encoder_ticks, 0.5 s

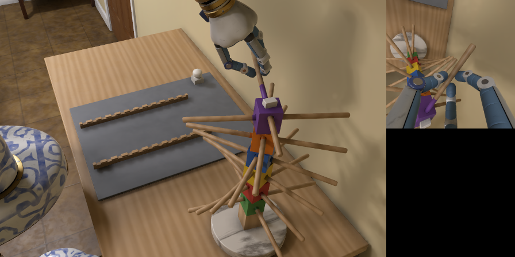R joints 10 19 -4 82 -4 48 10, 641 -147 383, 49 -19 -85, 79 -30 53, 15, tips 0 -14 148, 14 9 147, -13 9 147. Torso joints 573. Base. Camera 284 -680 807, 28 67 -68, 92 -38 0
2156,2263,2006,2978,2002,2593,2161,15,0,-14,148,14,9,147,-13,9,147,573,0,0,2048

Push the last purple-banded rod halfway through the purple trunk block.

2215,2255,2006,2990,2041,2586,2085,11,0,-11,147,13,8,147,-12,6,146,573,0,0,2048
